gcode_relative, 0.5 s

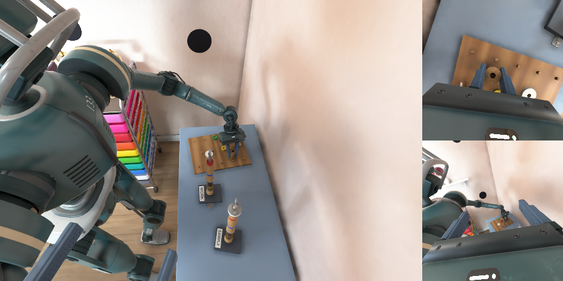R 318 -230 1358, 13 99 -7, 99 -13 0, 110. L 466 356 756, 13 -33 -93, -92 -39 1, 30. Camera 427 -281 1626, -7 63 -77, 99 11 0

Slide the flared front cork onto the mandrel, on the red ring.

T2 G91 G1 X-8.1 Y-15.5 Z71.8 A-0.3 B-0.4 C0.0 S0.9
